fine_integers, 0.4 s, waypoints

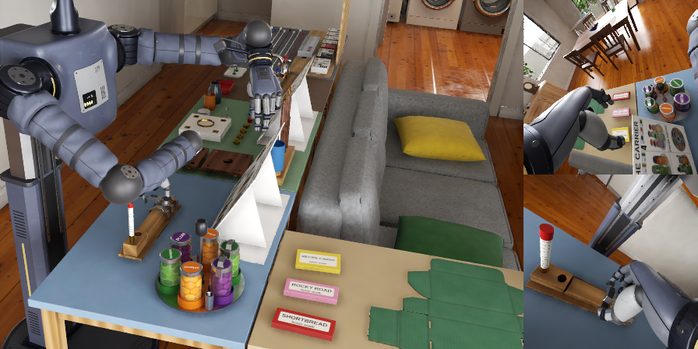R 269 54 110, 0 0 -100, -100 -3 0, 36, tips 15 11 124, 15 81 125, 6 44 69, -10 41 61, -21 40 55. L 562 76 414, 0 -1 -100, -58 82 -1, 66, tips 15 -6 124, 24 -87 125, 6 -88 125, -10 -40 66, -21 -39 60. Base. Camera 1057 -1274 1034, -29 83 -48, 93 36 7
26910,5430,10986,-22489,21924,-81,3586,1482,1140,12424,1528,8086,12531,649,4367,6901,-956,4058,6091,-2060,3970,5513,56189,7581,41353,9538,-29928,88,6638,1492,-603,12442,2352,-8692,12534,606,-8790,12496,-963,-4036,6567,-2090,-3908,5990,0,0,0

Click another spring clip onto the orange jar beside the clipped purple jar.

31977,-3188,16932,-17727,25966,2,2124,1602,2905,12228,1654,6395,12332,650,4369,6426,-1049,4147,5633,-2091,4046,5206,56200,7493,41343,9542,-29930,66,6649,1498,-610,12444,2350,-8707,12534,603,-8793,12492,-972,-3993,6506,-2064,-3910,6008,-1,3,-2
